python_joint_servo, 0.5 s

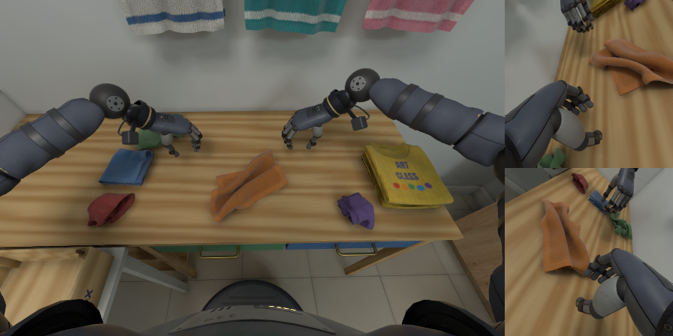R joints 76 45 -83 87 110 -62 -53, 546 -144 885, 0 2 -100, 6 100 2, 40, tips 15 20 124, 21 74 125, 4 75 125, -12 75 122, -28 78 109. L joints 61 56 -64 100 93 -60 -30, 526 200 885, 0 -2 -100, -41 91 -1, 42, tips 15 -18 125, 21 -76 125, 4 -75 125, -13 -77 122, -28 -78 109. Torso joints 654. Base. Head 0 54. Camera 123 0 1356, 58 0 -81, 0 -100 0
right.servo_j([1.332, 0.782, -1.446, 1.516, 1.923, -1.077, -0.932])
right.gripper.move(0.040)
right.move_thumb(0.015, 0.020, 0.124)
right.move_index(0.021, 0.074, 0.125)
right.move_middle(0.004, 0.075, 0.125)
right.move_ring(-0.012, 0.075, 0.122)
right.move_little(-0.028, 0.078, 0.109)
left.servo_j([1.059, 0.980, -1.122, 1.753, 1.620, -1.046, -0.526])
left.gripper.move(0.042)
left.move_thumb(0.015, -0.018, 0.125)
left.move_index(0.021, -0.076, 0.125)
left.move_middle(0.004, -0.075, 0.125)
left.move_ring(-0.013, -0.077, 0.122)
left.move_little(-0.028, -0.078, 0.109)
torso.move(0.654)
base.move(0.000, 0.000, 0.000)
head.move(0.001, 0.949)

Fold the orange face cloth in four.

right.servo_j([1.304, 0.511, -1.414, 1.209, 1.976, -1.237, -1.232])
right.move_thumb(0.015, 0.019, 0.124)
right.move_little(-0.028, 0.077, 0.109)
left.servo_j([1.032, 0.841, -1.148, 1.758, 1.659, -1.103, -0.715])
left.move_index(0.021, -0.075, 0.125)
left.move_ring(-0.013, -0.076, 0.121)
